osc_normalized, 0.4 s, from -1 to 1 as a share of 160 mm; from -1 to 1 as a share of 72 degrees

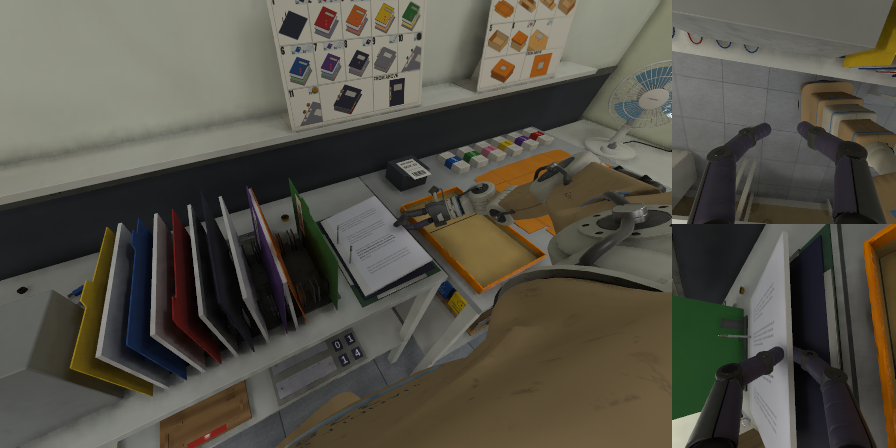R 396 -522 46, 58 59 -56, -18 -57 -80, 1, tips 0 -7 144, 0 10 147. L 318 409 348, 0 0 -100, 0 -100 0, 30, tips 0 24 146, 0 -23 147. Base. Head -37 46. Camera 82 -49 605, 56 -41 -72, -60 -80 0

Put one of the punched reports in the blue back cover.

[0.001, -0.011, -0.007, -0.011, 0.003, 0.007, 1.00, 0.000, -0.085, 0.047, 0.000, 0.141, 0.108, 0.000, 0.000, 0.000, 0.000, 0.000, 0.000, 0.52, 0.000, 0.000, 0.000, 0.000, 0.000, 0.000, 0.000, 0.000, 0.000, 0.000, 0.000]
